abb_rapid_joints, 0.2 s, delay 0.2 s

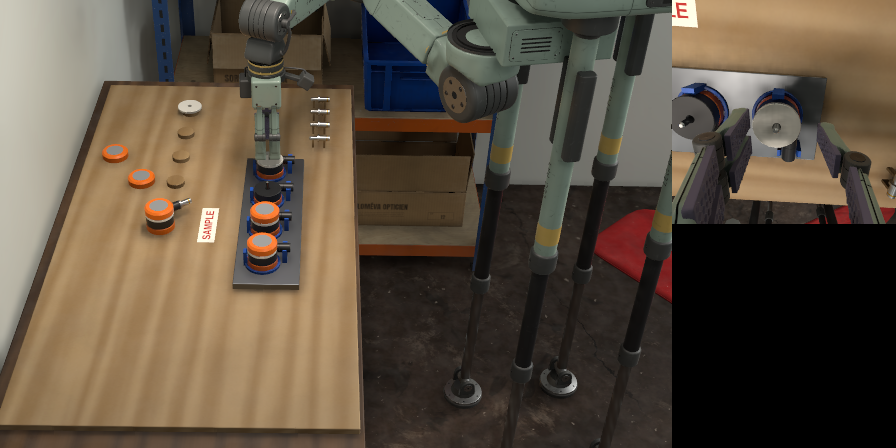R joints 69 104 -74 121 -69 96 -117, 613 -32 896, 0 1 -100, -12 -99 -1, 58. Torso joints 575. Base. Camera 808 1553 1932, -16 -78 -61, -98 19 2
MoveAbsJ [68.6,104.3,-73.9,121.2,-69.2,95.6,-117.3], vmax, fine, tool0;
g_MoveTo 58.4;
Set_torso [575.5];
Set_base [0.0,0.0,0.0];

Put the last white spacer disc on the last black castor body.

MoveAbsJ [72.1,102.8,-74.1,110.4,-71.9,99.8,-131.3], vmax, fine, tool0;
Set_base [0.0,0.1,0.0];
